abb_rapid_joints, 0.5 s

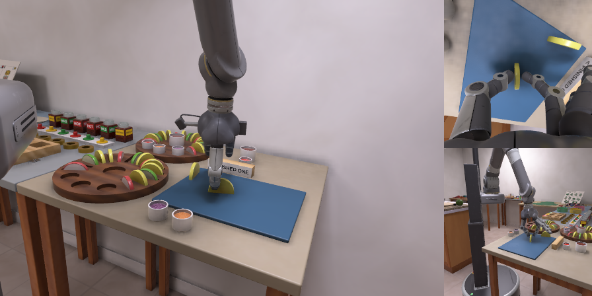R joints 75 40 11 115 -14 24 -41, 282 -450 53, 9 -4 -99, 90 -42 10, 16, tips 0 -21 176, 30 124 157, 0 18 178, -30 125 157. Torso joints 870. Base. Camera -326 -196 333, 88 -38 -29, -38 -92 7
MoveAbsJ [75.1,40.3,10.7,115.3,-14.2,24.0,-41.0], vmax, fine, tool0;
g_MoveTo 15.6;
Set_thumb [0.0,-20.5,176.3];
Set_index [30.3,124.4,156.9];
Set_middle [0.0,18.4,178.0];
Set_ring [-30.3,124.9,156.7];
Set_torso [870.0];
Set_base [0.0,0.0,0.0];

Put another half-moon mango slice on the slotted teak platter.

MoveAbsJ [75.0,40.6,10.6,115.2,-14.1,23.4,-40.8], vmax, fine, tool0;
g_MoveTo 5.3;
Set_thumb [0.0,-15.1,174.8];
Set_index [30.3,121.4,158.9];
Set_middle [0.0,10.9,176.3];
Set_ring [-30.3,121.9,158.7];
